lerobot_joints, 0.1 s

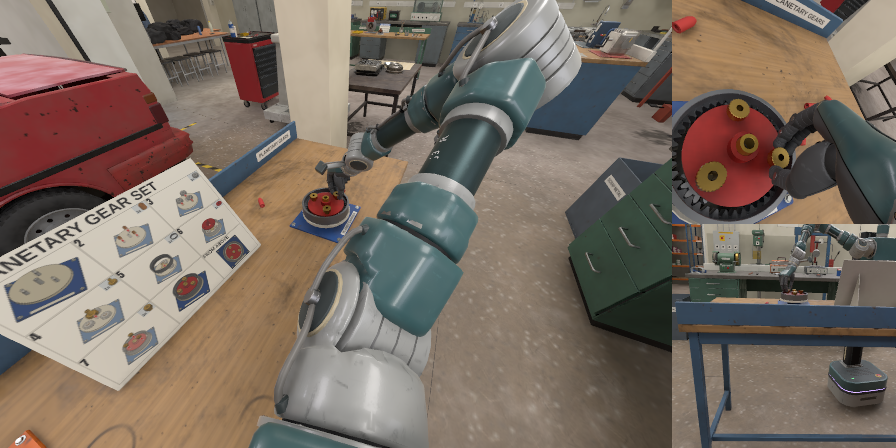R joints 38 131 -88 106 75 -14 55, 187 -668 927, 0 0 -100, 61 -79 0, 18, tips 14 30 124, 23 63 125, 6 63 125, -10 41 57, -21 41 52. Torso joints 672. Base. Head -78 46. Camera 67 -84 1394, 14 -68 -72, -98 -21 0
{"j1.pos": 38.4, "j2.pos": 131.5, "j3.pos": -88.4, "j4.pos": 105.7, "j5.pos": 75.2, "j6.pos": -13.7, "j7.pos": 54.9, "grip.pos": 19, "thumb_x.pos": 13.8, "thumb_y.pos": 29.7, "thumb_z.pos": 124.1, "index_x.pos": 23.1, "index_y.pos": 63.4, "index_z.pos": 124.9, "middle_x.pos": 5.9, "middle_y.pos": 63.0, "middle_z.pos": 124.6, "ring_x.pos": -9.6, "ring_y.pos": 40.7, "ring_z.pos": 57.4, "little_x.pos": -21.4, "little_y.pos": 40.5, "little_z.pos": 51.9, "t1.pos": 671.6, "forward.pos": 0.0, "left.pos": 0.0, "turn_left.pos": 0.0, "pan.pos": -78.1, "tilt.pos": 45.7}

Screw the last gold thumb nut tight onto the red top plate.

{"j1.pos": 43.5, "j2.pos": 130.9, "j3.pos": -88.1, "j4.pos": 107.1, "j5.pos": 66.3, "j6.pos": -22.5, "j7.pos": 67.1, "grip.pos": 4, "thumb_x.pos": 17.0, "thumb_y.pos": 43.9, "thumb_z.pos": 120.0, "index_x.pos": 22.5, "index_y.pos": 60.4, "index_z.pos": 124.0, "middle_x.pos": 5.9, "middle_y.pos": 59.9, "middle_z.pos": 123.1, "ring_x.pos": -10.6, "ring_y.pos": 41.6, "ring_z.pos": 56.6, "little_x.pos": -21.4, "little_y.pos": 41.4, "little_z.pos": 51.0, "t1.pos": 671.6, "forward.pos": 0.0, "left.pos": -0.1, "turn_left.pos": 0.0, "pan.pos": -78.1, "tilt.pos": 45.7}
